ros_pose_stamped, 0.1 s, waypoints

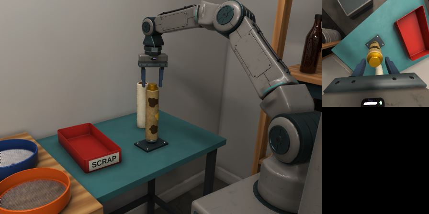R 701 1 275, 0 1 -100, 39 92 0, 56. Camera -271 608 603, 78 -52 -35, -55 -84 3
pose: {position: {x: 0.7010, y: 0.0014, z: 0.2746}, orientation: {x: -0.198, y: -0.980, z: -0.002, w: 0.002}}
gripper: {position: 0.0564}

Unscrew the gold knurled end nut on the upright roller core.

pose: {position: {x: 0.7004, y: 0.0022, z: 0.2754}, orientation: {x: -0.602, y: -0.798, z: -0.003, w: 0.001}}
